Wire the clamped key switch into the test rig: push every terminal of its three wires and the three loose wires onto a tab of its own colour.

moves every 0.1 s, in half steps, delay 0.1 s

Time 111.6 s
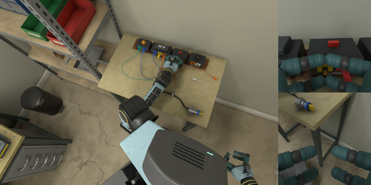C571 R587725240481557580597500523018t519483609i519517609m481517609r481483609e572675126 L531733382539534585591501458000t519507608i519493608m481494608r481508609e462720275

L491500480t500497500i500503501m500504500r500496500e491496480
Lt500496500i500504500m500504500r500495499e496498487
Lt500495500i500499500m500500499r500494499
Lt500495499r500494498
Lt500493493i500511490m500512490r500488489
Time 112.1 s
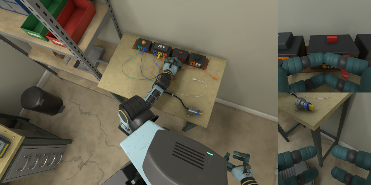C571 R587725240481557580597500523018t519483609i519517609m481517609r481483609e572675126 L530733379539534585591501458000t519505611i519492611m481494611r481506611e461720272

Lt500497495i500510494m500509494r500493493
Lt500499496i500508495m500507495r500495494
Lt500498497i500507495m500507494r500494494
Lt500498498i500504497m500504496r500496496
L495498497496500501500t500500499i500502498m500502497r500498497
L493498492490496503500t500506500i500496499m500495499r500505498
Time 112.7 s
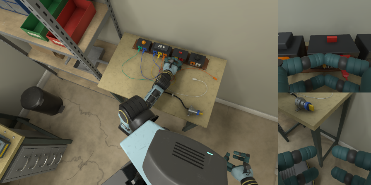C571 R587725240481557580597500523018t519483609i519517609m481517609r481483609e572675126 L530733379539534585591501458000t519505609i519494609m481494609r481506610e461720272

L488496487479490507500t500512500i500489500m500488500r500512499
L482494483468480510500t500513500i500487500m500487500r500513500
L474496483456470512500i500490501m500490501
L467500487448460514500t500504500r500505500
L462506499445454513500t500500501i500499500m500499500r500501500
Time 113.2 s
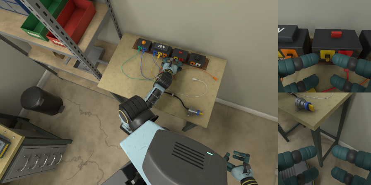C571 R587725240482557580597500523018t519483609i519517609m481517609r481483609e572675126 L527733376530549582594500466019t519518609i519483609m481483609r481517609e464720273

L461510510449452510500t500499500e592510553
L467512517456456507500r500499500e579504557
L474512517466466504500t500499500m500501500
L483508512478478503500t500499500i500501500
L489504506488488502500t500499500m500501500r500499500
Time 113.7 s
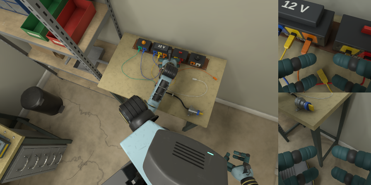C571 R587726240481557580597500523018t519483609i519517609m481517609r481483609e572675126 L520735377503575566600500496020t519518609i519482609m481482609r481518609e480722281

Lt500499500m500501500
Li500501500
hold
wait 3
L496498501
hold
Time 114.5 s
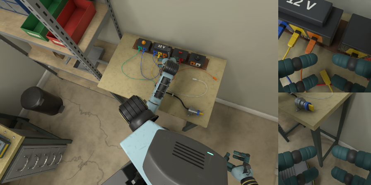C571 R587726240481557580597500523018t519483609i519517609m481517609r481483609e572675126 L518736378499579562600500501018t519517609i519483609m481483609r481517609e483722283

hold
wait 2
L498504501
L500512500
L501522502
L501528502
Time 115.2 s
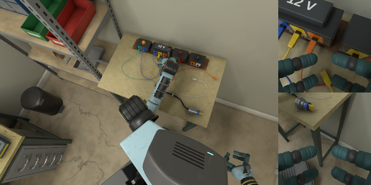C571 R587726240481557580597500523018t519483609i519517609m481517609r481483609e572675126 L518737378499579562600500501018t519517609i519483609m481483609r481517609e483722283

L501532502
L500530500
L500524500
L497516499
hold
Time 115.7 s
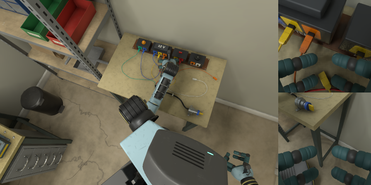C571 R587726240481557580597500523018t519483609i519517609m481517609r481483609e572675126 L519743379499579562600500501018t519517609i519483609m481483609r481517609e482722282

hold
L498502501
hold
hold
Lt500498500i500502500m500502500r500498500
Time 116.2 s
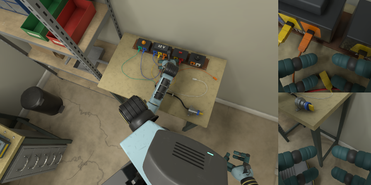C571 R587726240481557580597500523018t519483609i519517609m481517609r481483609e572675126 L519743379499579562600500501018t519517609i519483609m481483609r481517609e482722282

Lt500495500i500505500m500505500r500495500
Lt500495500
Lt500495500i500505500m500505500r500495500
Lt500495500i500505500m500505500r500495500
Lt500495500i500505500m500499500r500501500
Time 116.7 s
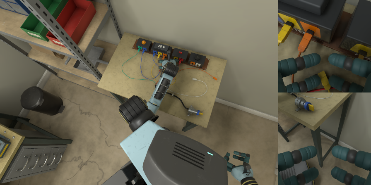C571 R587726240481557580597500523018t519483609i519517609m481517609r481483609e572675126 L519744379499579562600500501008t519512609i519487609m481487609r481513609e482722282

Lt500495500i500505500m500499500r500501500
Lt500495500i500505500
Lt500495500i500505500
Lt500495500i500505500
Lt500494499i500506499
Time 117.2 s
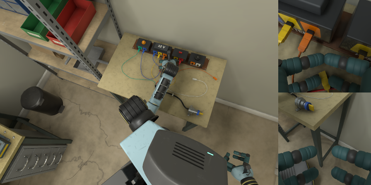C571 R587726240481557580597500523018t519483609i519517609m481517609r481483609e572675126 L519744379499579562600500501000t519506610i519493610m481487608r481513608e482722282

L498496501i500506499
L498490501t500497497i500503497m500501500r500499500
L498478501t500495495i500507494m500505498r500495498
L498468501t500492493i500511490m500509495r500491495
L498462501t500490491i500515487m500512492r500488492
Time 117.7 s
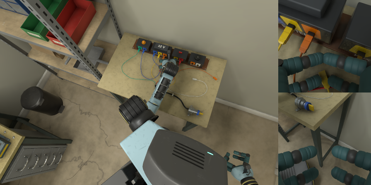C571 R587726240481557580597500523018t519483609i519517609m481517609r481483609e572675126 L519742379499579562600500501000t519504611i519493611m481489608r481511608e482722282

L497460499i500514488m500509494r500491494
L497468499i500515488
Lt500494493i500513489m500504497r500496497
Lt500498496i500508494m500499501r500501501
L498498501t500501498i500503497m500495503r500505503
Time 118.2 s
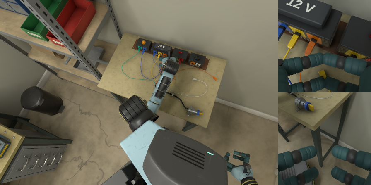C571 R587726240481557580597500523018t519483609i519517609m481517609r481483609e572675126 L519735379499579562600500501000t519504609i519494610m481495605r481506605e484722284

Lt500501499i500502498r500505503
hold
L497500499502500499500t500500499i500501498
L499500498508500500500t500504500i500497499m500497501r500503501e486502490
L499500496521498500500t500510500i500490500m500494501r500505501e475502474
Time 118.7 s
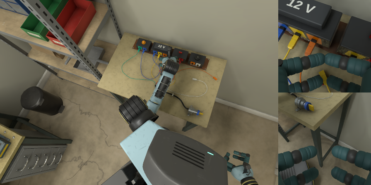C571 R587726240481557580597500523018t519483609i519517609m481517609r481483609e572675126 L519735379499578562600500501000t519507609i519493609m481490608r481511608e484722284

L498502494538498501500t500513500i500487500m500493501r500506501
L500506492551498501500t500509500
L499514490554498500500i500494500
L500522492551498501500i500498500
L500530494538500501500
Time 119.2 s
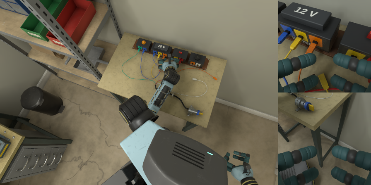C571 R587725240481557580597500523018t519483609i519517609m481517609r481483609e572675126 L519736378497558582600500503021t519519609i519481609m481483609r481517609e477722274

L501532496525500500500t500499500i500501500
L499528498
L499518498
L497510499t500499500i500501500
Li500501500
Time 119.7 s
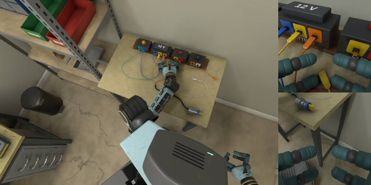C571 R587726240481557580597500523018t519483609i519517609m481517609r481483609e572675126 L519741378497545589600500503020t519518609i519482609m481483609r481517609e474721268

hold
hold
L498502501
hold
Lm500500501
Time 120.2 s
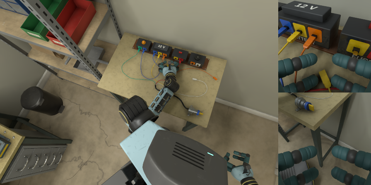C571 R587726240481557580597500523018t519483609i519517609m481517609r481483609e572675126 L519741378497545589600500503018t519517609i519483609m481483609r481517609e474721268

Lr500500501
hold
hold
Lt500495500i500505500m500505500r500495500
hold
Lt500495500m500505500r500495500
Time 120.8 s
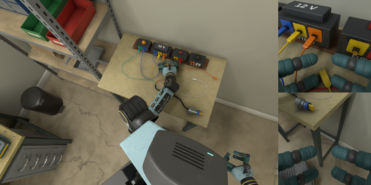C571 R587726240481557580597500523018t519483609i519517609m481517609r481483609e572675126 L519741377497545589600500503015t519515609i519484609m481484609r481516609e474721268

Lt500495500i500505500m500505500r500495500
Lt500495500i500505500m500505500r500495500
Lt500495500i500505500m500500499r500500499
Lt500495500i500505500m500499499r500501499
Lt500495500i500505500m500499499
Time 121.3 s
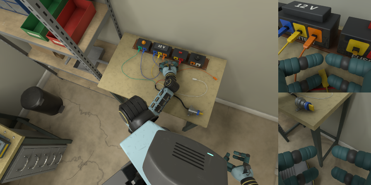C571 R587725240481557580597500523018t519483609i519517609m481517609r481483609e572675126 L519741377497545589600500503000t519508609i519491609m481488610r481512610e474721268

Lt500495500i500505500
Lt500495500i500505500
Lt500495499i500506499
Li500507498
Lt500497497i500504496m500502499r500498499
Lt500495496i500507494m500505498r500495498
Lt500494495i500508493m500506497r500495497
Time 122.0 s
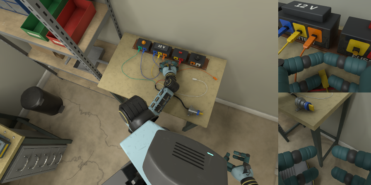C571 R587725240481557580597500523018t519483609i519517609m481517609r481483609e572675126 L519741378497545589600500503000t519504612i519493612m481487609r481513609e474721268

L498500501i500508494
L498496501t500495496e493500504
L498490501r500496498
L498484501
L497476499m500503498
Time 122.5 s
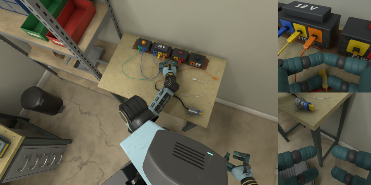C571 R587725240481557580597500523018t519483609i519517609m481517609r481483609e572675126 L519741377497545589600500503000t519504611i519493611m481490608r481511608e474721268

L497470497
L497464497
L496462495
L497470497
hold
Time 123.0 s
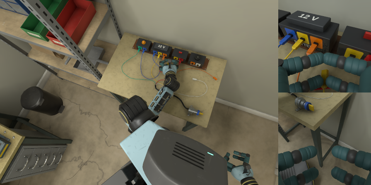C571 R587725240481557580597500523018t519483609i519517609m481517609r481483609e572675126 L519735377497546589600500503000t519504611i519493611m481491608r481510607e474721268

L497492499t500497497i500504496m500499500r500500501
Lt500498497m500499500
Lm500500499
Lt500500498i500503497m500501500
Lt500500498
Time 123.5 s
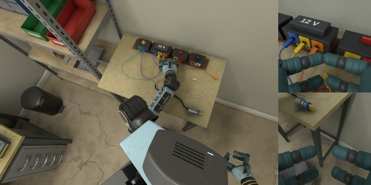C571 R587725240481557580597500523018t519483609i519517609m481517609r481483609e572675126 L518732377497545589600500503000t519505610i519493610m481490608r481510608e474721268

Lt500500498
hold
Li500502498
Lt500499499
Lm500499500
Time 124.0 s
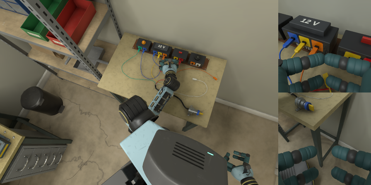C571 R587726240481557580597500523018t519483609i519517609m481517609r481483609e572675126 L518733377497545589600500503000t519506609i519493609m481491608r481510608e474721268

hold
hold
Lt500500499
hold
hold
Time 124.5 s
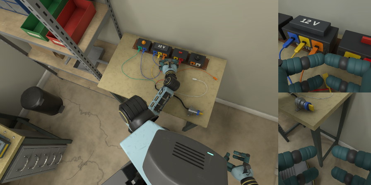C571 R587726240481557580597500523018t519483609i519517609m481517609r481483609e572675126 L518733377497545589600500503000t519506609i519493609m481490608r481510608e474721268

hold
hold
Lt500499500
hold
hold
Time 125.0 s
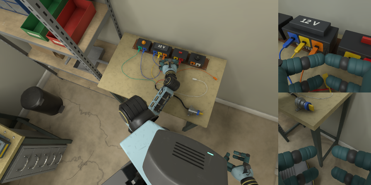C571 R587726240481557580597500523018t519483609i519517609m481517609r481483609e572675126 L518733377497545589600500503000t519507608i519494609m481490608r481510608e474721268

L506506505496504499500
L511514509493504498500t500502500i500498500m500499501r500502500
L509526510493504498500t500509501i500491501m500495501r500505501
L504532507496502499500t500512500i500487500m500493501r500507501e497502511
L499534504t500510500i500489500
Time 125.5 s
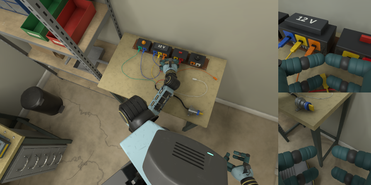C571 R587725240481557580597500523018t519483609i519517609m481517609r481483609e572675126 L520734378499548588600500502001t519509609i519492609m481489608r481511608e475721270

L499532503i500494500
L498526501t500501500
L497520499
L499514496
L500506494i500501500
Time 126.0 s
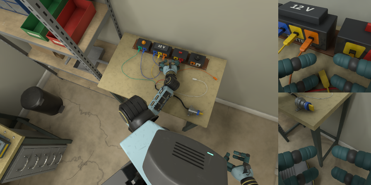C571 R587725240481557580597500523018t519483609i519517609m481517609r481483609e572675126 L520741378499549587600500501021t519519609i519482609m481483609r481517609e474721270

L500502487498494501500t500499500
L500500481498488501500
L502500479498484501500i500501500r500501500e522498489
L504500478498484501500e515500493
L502500485498488501500e508500500
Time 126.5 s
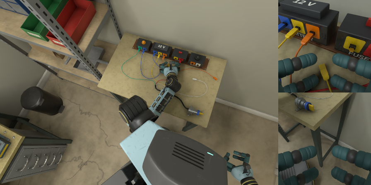C571 R587726240482557580597500523018t519483609i519517609m481517609r481483609e572675126 L520741375495549587600500506019t519517609i519482609m481483609r481517609e476721268

hold
L495502506e497502511
L494502514e490504522
L495502516
hold
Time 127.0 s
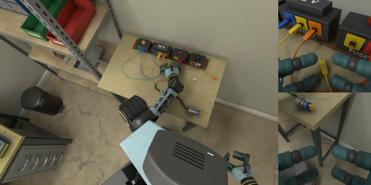C571 R587726240481557580597500523018t519483609i519517609m481517609r481483609e572675126 L520741374490550586599500511018t519517609i519483609m481483609r481517609e477721269

hold
Lm500499501
Lr500501501
hold
L498500501500498500500
L498500501500494500500r500501502
L498498501500486500500m500499501
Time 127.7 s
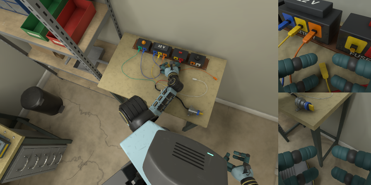C571 R587726240481557580597500523018t519483609i519517609m481517609r481483609e572675126 L520742375490550586599500512018t519517609i519483609m481483609r481517608e476722271

L498498501500476500500m500499501
L499500503502472499500
L500502500502476499500
L500504500500484500500
hold
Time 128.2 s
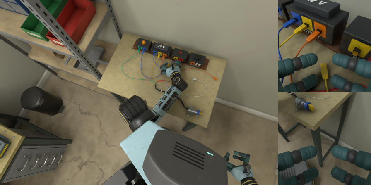C571 R587726240481557580597500523018t519483609i519517609m481517609r481483609e572675126 L520741375478550584597500525018t519517609i519483609m481483610r481517609e483721271

L498504501499496498500m500501499
hold
hold
hold
Lt500495500i500505500m500505500r500495500
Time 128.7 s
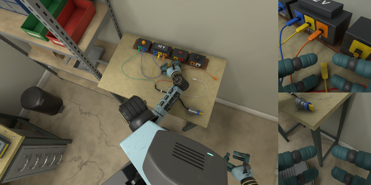C571 R587725240481557580597500523018t519483609i519517609m481517609r481483609e572675126 L520741375475550583596499529018t519517609i519483609m481483609r481517609e485721271

hold
Lt500495500i500505500
Lt500495500i500505500m500505500r500495499
Lt500495500i500505500m500505500r500495499
Lt500495500i500505500m500505500r500495500
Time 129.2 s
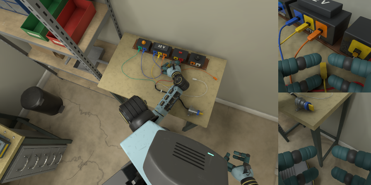C571 R588726240481557580597500523018t519483609i519517609m481517609r481483609e572675126 L520741375475550583596499529006t519511609i519489609m481489609r481512609e485721271

Lt500495500i500505500m500505500r500495500
Lt500495500i500505500m500505500r500495500
Lt500495500i500505500m500505500r500495500
Lt500495500i500505500m500499500r500499500
L496500501t500495499i500506499m500500499r500500499
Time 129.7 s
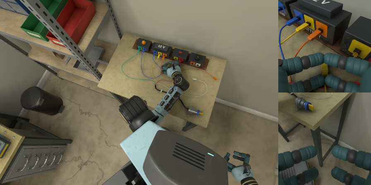C571 R588726240481557580597500523018t519483609i519517609m481517609r481483609e572675126 L520741375475550583596499529000t519505610i519493611m481493610r481508610e485721271

L496494501t500498498i500503497m500502498r500498498
L494484495500506500500t500494494i500509491m500509494r500491494
L494470487500514500500t500489489i500517483m500516487r500484487
L492466482500520500500t500484483i500523474m500522477r500477477
L492468482500522500500t500484483i500523473m500523474r500476474
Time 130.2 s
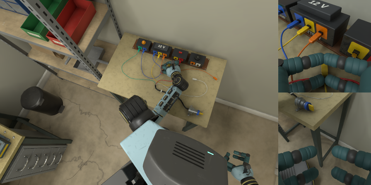C571 R588726240481557580597500523018t519483609i519517609m481517609r481483609e572675126 L520739374478550584597500525000t519504609i519494610m481493609r481508610e484721270

L494476487500518500500i500523474
L496486493t500485485
Lt500485486
hold
hold
